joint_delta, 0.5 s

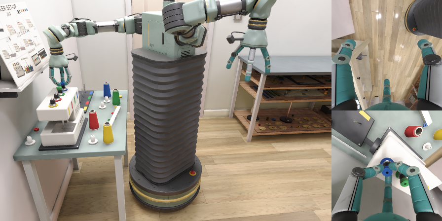R joints 86 32 -85 82 123 -113 23, 574 -195 251, 0 0 -100, 46 89 0, 17, tips 0 -15 145, 17 4 146, -12 12 146. L joints 108 24 64 109 23 127 86, 164 587 440, 0 0 -100, 0 -100 0, 142, tips 0 82 147, 71 -41 147, -71 -41 147. Torso joints 397. Base. Camera 956 997 698, -61 -65 -46, -74 67 3

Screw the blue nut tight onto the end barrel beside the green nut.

R499499502497499498492501t500498500i501500500m499501500 L499499500500500500501500 B500500500
